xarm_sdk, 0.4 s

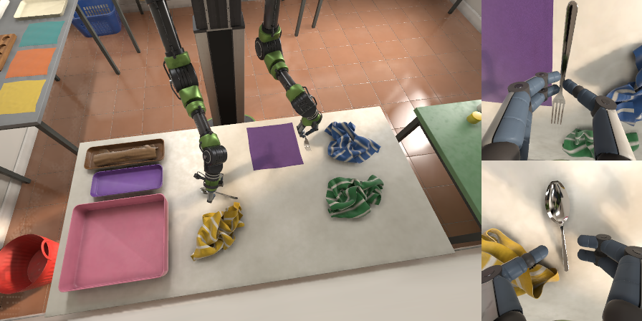R 639 -106 49, 0 0 -100, -92 39 0, 40, tips 0 -28 129, 12 29 131, -12 29 131. L 407 370 77, 5 -3 -100, 2 100 -3, 3, tips 0 10 144, 12 -10 146, -12 -10 146. Base. Camera 994 -20 1057, -44 4 -90, 13 99 -1
right.set_servo_cartesian([639.2, -106.4, 49.1, -180.0, 0.0, -112.7])
right.set_gripper_position(269)
right.move_thumb(0.0, -27.7, 129.4)
right.move_index(11.5, 29.3, 130.6)
right.move_middle(-11.5, 29.3, 130.6)
left.set_servo_cartesian([407.0, 370.1, 77.1, -178.3, 2.7, 178.8])
left.set_gripper_position(21)
left.move_thumb(0.0, 10.2, 143.6)
left.move_index(11.5, -10.0, 145.6)
left.move_middle(-11.5, -10.1, 145.7)
base.move(0.0, 0.0, 0.0)

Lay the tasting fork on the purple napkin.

right.set_servo_cartesian([638.5, -106.5, 34.6, -180.0, 0.0, -112.8])
right.set_gripper_position(173)
right.move_thumb(0.0, -19.8, 129.4)
right.move_index(11.5, 21.5, 130.7)
right.move_middle(-11.5, 21.4, 130.8)
left.set_servo_cartesian([407.0, 370.1, 77.2, -178.3, 2.8, 178.8])
left.set_gripper_position(0)
left.move_thumb(0.0, 5.6, 141.7)
left.move_index(11.5, -5.4, 143.8)
left.move_middle(-11.5, -5.5, 143.9)
base.move(0.0, 0.1, 0.0)
